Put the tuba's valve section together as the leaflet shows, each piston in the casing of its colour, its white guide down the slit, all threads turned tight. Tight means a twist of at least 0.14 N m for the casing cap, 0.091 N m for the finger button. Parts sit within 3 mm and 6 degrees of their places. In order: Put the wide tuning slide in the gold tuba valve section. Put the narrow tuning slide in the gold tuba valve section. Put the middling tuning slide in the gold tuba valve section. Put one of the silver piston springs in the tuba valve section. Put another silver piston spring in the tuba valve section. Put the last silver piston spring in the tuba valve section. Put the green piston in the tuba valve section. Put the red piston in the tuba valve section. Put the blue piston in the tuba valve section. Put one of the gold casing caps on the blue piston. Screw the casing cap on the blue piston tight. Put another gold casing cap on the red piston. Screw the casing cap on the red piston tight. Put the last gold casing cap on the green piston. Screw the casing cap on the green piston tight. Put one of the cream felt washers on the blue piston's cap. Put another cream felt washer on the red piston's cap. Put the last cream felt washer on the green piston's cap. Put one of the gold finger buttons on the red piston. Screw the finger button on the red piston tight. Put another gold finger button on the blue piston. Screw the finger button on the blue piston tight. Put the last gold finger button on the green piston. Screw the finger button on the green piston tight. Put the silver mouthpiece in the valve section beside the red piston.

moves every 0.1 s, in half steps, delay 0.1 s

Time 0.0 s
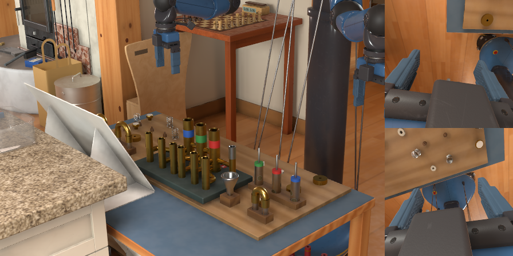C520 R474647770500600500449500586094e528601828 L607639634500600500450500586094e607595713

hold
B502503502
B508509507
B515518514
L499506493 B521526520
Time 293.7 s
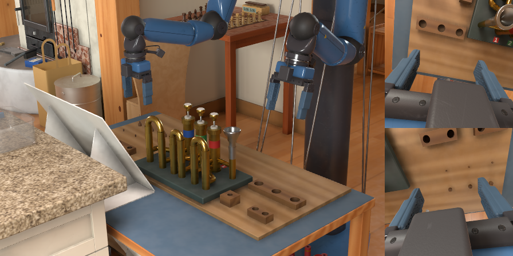C520 R450661736500600500436500577094e514613784 L554645652478596480433500574094e611622721

hold
hold
hold
hold
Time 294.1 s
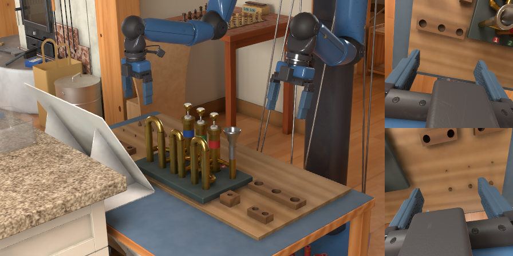C520 R450661736500600500436500577094e514613784 L554645652478596480433500574094e611622721

hold
hold
hold
hold
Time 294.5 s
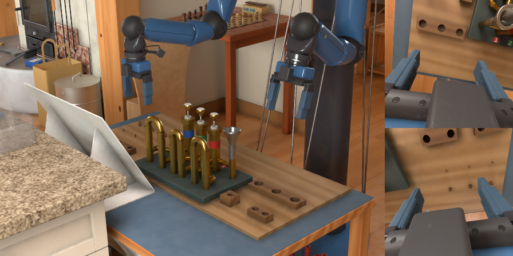C520 R450661736500600500436500577094e514613784 L554645652478596480433500574094e611622721

done
